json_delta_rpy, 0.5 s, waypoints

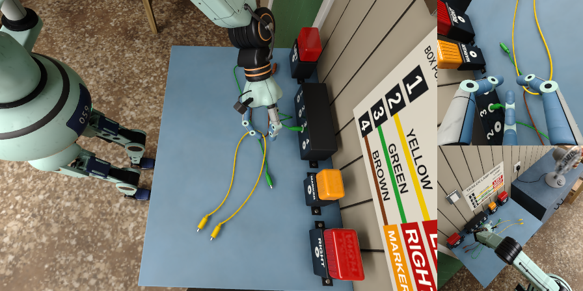R 611 -88 74, 26 -55 -79, -38 70 -61, 26, tips 0 -22 147, 18 11 146, -18 10 147. Base. Camera 492 -363 628, -1 39 -92, 100 4 0

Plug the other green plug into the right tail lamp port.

{"arm": {"position": {"x": 4.6, "y": -55.2, "z": -20.5}, "rotation": {"roll": -6.7, "pitch": -4.7, "yaw": -10.3}, "grip": 0.19, "thumb": {"thumb_x": 0.0, "thumb_y": 0.8, "thumb_z": 0.0}, "index": {"index_x": 0.5, "index_y": -0.7, "index_z": 0.0}, "middle": {"middle_x": -1.0, "middle_y": 0.7, "middle_z": 0.1}}, "base": {"forward": 0.0, "left": -0.3, "turn_left": 0.0}}
